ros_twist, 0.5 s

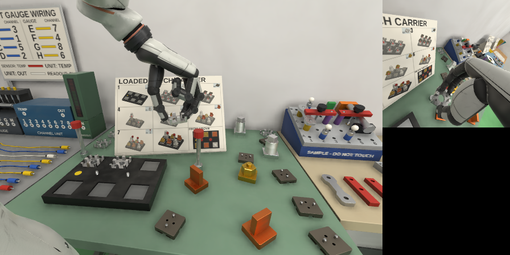R 489 -3 1019, 3 -1 -100, 51 -86 2, 42, tips 20 32 176, 34 95 178, 9 95 178, -14 61 79, -31 59 72. Base. Camera 18 -115 1180, 91 13 -40, 14 -99 -1

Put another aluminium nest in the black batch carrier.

twist: {linear: {x: -0.041, y: 0.151, z: -0.136}, angular: {x: 0.01, y: 0.00, z: -0.79}}
gripper: {position: 0.027}
thumb: {thumb_x: 0.000, thumb_y: 0.000, thumb_z: 0.000}
index: {index_x: 0.000, index_y: 0.000, index_z: 0.000}
middle: {middle_x: 0.000, middle_y: 0.000, middle_z: 0.000}
ring: {ring_x: 0.000, ring_y: 0.000, ring_z: 0.000}
little: {little_x: 0.000, little_y: 0.000, little_z: 0.000}
cmd_vel: {linear: {x: -0.001, y: 0.000}, angular: {z: -0.002}}
